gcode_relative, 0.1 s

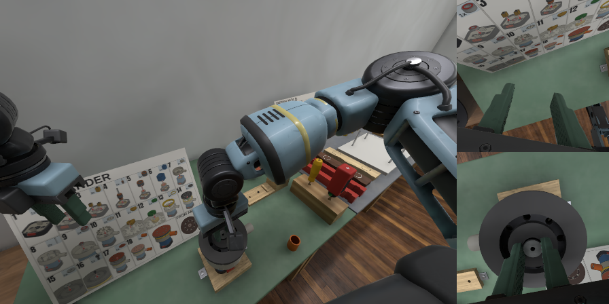R 370 -67 159, 1 -1 -100, -27 96 -1, 21. L 422 222 279, -1 0 -100, -32 -95 0, 44. Base. Head -16 36. Camera 168 -24 565, 77 -22 -59, -28 -96 0

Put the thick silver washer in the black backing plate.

T1 G91 G1 X0.0 Y0.0 Z0.0 A0.0 B0.0 C0.0 S35.8
